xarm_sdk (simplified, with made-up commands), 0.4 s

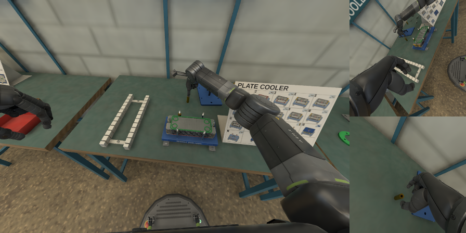R 704 -122 83, 0 0 -100, 99 -16 -1, 27, tips 15 18 124, 15 77 126, 6 43 75, -10 40 66, -21 39 59. L 270 331 311, 0 0 -100, -69 72 0, 34, tips 15 -22 124, 24 -71 125, 6 -71 125, -10 -40 66, -22 -39 60. Base. Head -3 46. Camera 90 -1 538, 67 -3 -75, -5 -100 0
right.set_servo_cartesian([703.9, -122.2, 82.9, -179.7, -0.1, 80.8])
right.set_gripper_position(243)
right.move_thumb(15.0, 17.5, 124.2)
right.move_index(15.0, 76.6, 125.7)
right.move_middle(6.3, 43.4, 74.8)
right.move_ring(-10.1, 40.2, 66.2)
right.move_little(-21.1, 39.1, 59.2)
left.set_servo_cartesian([269.5, 331.3, 310.7, -180.0, -0.1, -136.0])
left.set_gripper_position(302)
left.move_thumb(14.7, -22.1, 124.2)
left.move_index(23.6, -71.3, 125.2)
left.move_middle(6.2, -70.9, 125.1)
left.move_ring(-9.8, -40.0, 66.1)
left.move_little(-21.5, -38.8, 59.6)
base.move(0.0, 0.0, 0.0)
head.move(-2.7, 46.1)

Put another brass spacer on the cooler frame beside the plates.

right.set_servo_cartesian([703.4, -123.1, 77.1, -180.2, 0.3, 80.9])
right.set_gripper_position(240)
right.move_thumb(15.0, 17.6, 124.2)
right.move_index(14.5, 76.4, 125.6)
right.move_middle(6.3, 43.7, 74.3)
right.move_ring(-10.3, 40.7, 65.4)
right.move_little(-20.8, 39.1, 59.3)
left.set_servo_cartesian([269.1, 330.7, 311.0, -179.9, -0.1, -136.0])
left.set_gripper_position(297)
left.move_thumb(14.7, -21.7, 124.3)
left.move_index(23.5, -70.9, 125.2)
left.move_middle(6.0, -70.8, 125.2)
left.move_ring(-9.9, -40.0, 65.8)
left.move_little(-21.3, -38.7, 59.7)
base.move(-0.1, 0.1, 0.0)
